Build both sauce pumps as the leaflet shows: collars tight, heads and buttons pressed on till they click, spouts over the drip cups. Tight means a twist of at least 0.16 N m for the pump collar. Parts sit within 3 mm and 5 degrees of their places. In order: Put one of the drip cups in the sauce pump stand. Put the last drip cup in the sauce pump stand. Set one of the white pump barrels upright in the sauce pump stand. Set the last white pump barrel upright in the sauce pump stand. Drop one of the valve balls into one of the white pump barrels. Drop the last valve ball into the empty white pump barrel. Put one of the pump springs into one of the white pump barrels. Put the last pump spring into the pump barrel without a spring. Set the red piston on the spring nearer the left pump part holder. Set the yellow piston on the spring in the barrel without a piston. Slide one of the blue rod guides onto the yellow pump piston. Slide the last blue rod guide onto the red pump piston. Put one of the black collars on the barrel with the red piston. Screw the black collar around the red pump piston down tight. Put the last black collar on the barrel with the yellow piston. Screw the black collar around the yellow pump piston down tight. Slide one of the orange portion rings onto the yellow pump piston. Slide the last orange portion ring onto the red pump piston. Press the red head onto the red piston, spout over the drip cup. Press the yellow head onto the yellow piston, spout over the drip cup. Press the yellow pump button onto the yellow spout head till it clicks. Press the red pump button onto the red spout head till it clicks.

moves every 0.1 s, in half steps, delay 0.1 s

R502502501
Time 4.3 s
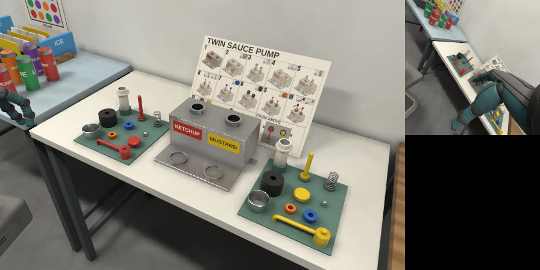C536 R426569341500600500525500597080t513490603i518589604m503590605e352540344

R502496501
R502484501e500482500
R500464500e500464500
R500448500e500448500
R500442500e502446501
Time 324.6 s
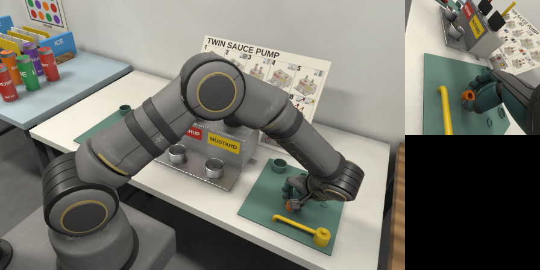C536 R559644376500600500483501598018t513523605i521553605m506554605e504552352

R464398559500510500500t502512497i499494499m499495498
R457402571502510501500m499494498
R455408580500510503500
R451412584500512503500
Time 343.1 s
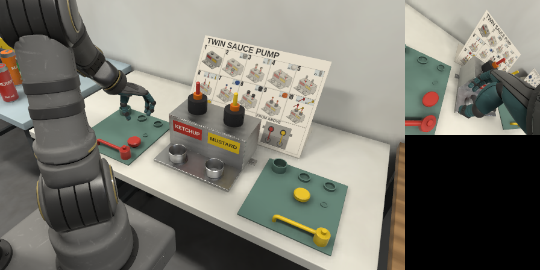C536 R455618430500600501585499552043t512512605i520567606m506568606e449526350

R445598478499510502500
R464582487
R485552495
hold
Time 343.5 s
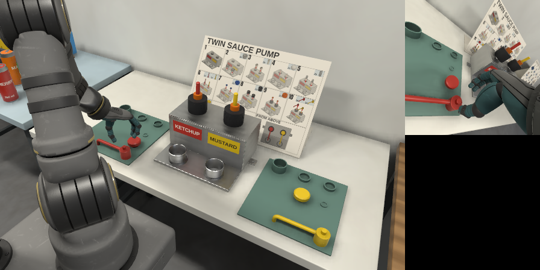C536 R446634426500600500588500548043t512512605i520567606m506568606e442530359

R500506500
hold
hold
R501518498500502500500
R501534498
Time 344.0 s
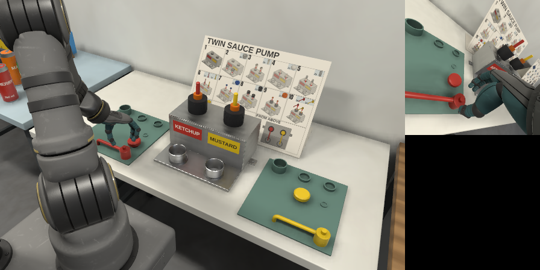C536 R445635426500600500588500548043t512512605i520567606m506568606e441531361

R498548499
R500548500
R500540500
R503530500
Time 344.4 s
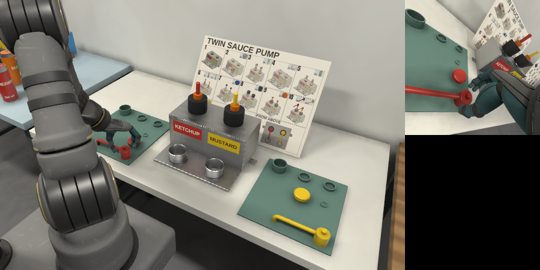C536 R445643426500600500588500547043t512512605i520567606m506568606e439534365

R500518500
hold
hold
hold
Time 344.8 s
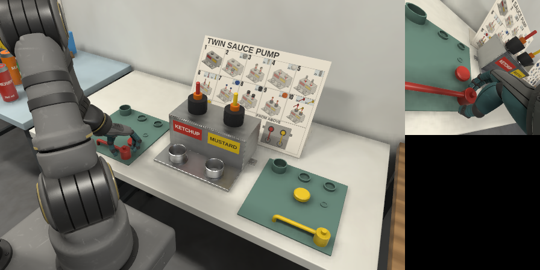C536 R445646426500600500588500547043t512512605i520567606m506568606e437536367

Rt500504500i500497500m500496500
R503502500t500506500i500495500m500494500
Rt500506500i500495500m500494500
Rt500505500i500495500m500494500
Rt500504500i500494500m500494500
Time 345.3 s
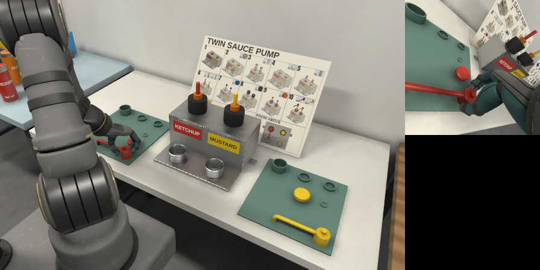C536 R445646426500600500588500547032t513517605i520562606m506562606e437536367

Rt500504500i500494500m500494500
Rt500499500i500494500m500499500
Rt500504499i500498499m500497498
Rt501510498i500497499m500495498
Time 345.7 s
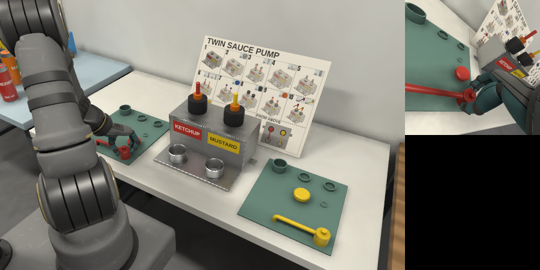C536 R445646426500600500588500547028t512517605i520557606m506558606e437536367

Rt501516496i499495498m500494497
hold
Rt501515496i499493498m499493498
hold
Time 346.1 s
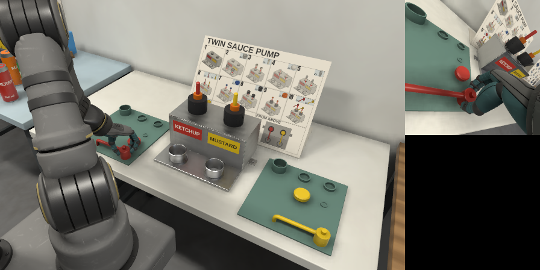C536 R445646426500600500588500547025t513520604i520558605m506558605e437536367

hold
R503480500500494500500
R504458501500484500500
R513436503500472500500
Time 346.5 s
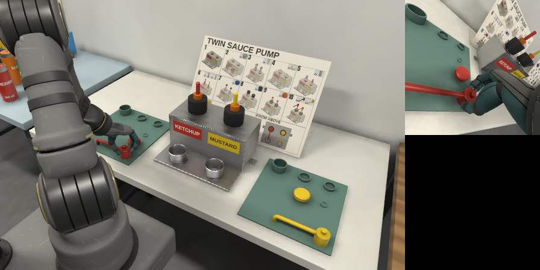C536 R445644426500600500588500548025t513520604i520558605m505557605e438535367

R523428510500462500500
R535426515500456500500
R542430515500454500500
R548434518500452500500
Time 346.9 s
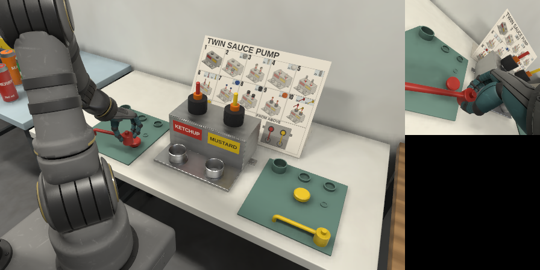C536 R449631428500600500574500567025t513520604i520558605m505557605e444529357

R552436519500454500500
R557438520500454500500
R557442520500454500500
R558444521500454500500
